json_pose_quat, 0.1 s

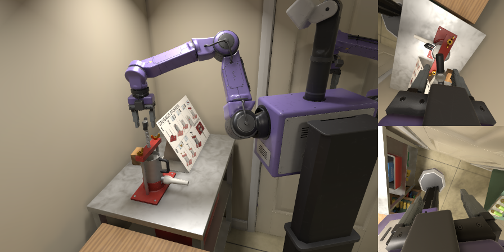R 300 -221 378, 0 0 -100, 0 -100 0, 94. L 245 589 327, 0 0 -100, 22 98 0, 56. Base. Camera -633 513 722, 89 -10 -43, -14 -99 -6
{"right": {"position": [0.300, -0.221, 0.378], "rotation": [0.000, -1.000, -0.001, -0.001], "gripper": 0.094}, "left": {"position": [0.245, 0.589, 0.327], "rotation": [0.001, 0.111, 0.994, 0.002], "gripper": 0.056}, "base": [0.000, 0.000, 0.000]}

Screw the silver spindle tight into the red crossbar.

{"left": {"position": [0.245, 0.589, 0.345]}}
